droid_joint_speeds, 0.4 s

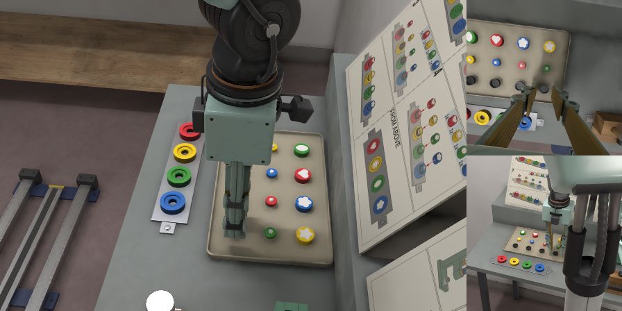R joints -31 50 97 0 34 31, 732 427 54, 0 0 -100, 0 -100 0, 38. Torso joints 146. Camera 756 -47 635, -5 72 -70, 99 10 3

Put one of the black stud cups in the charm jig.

[0.00, 0.01, 0.00, 0.00, -0.01, 0.00, 0.78, 0.000]
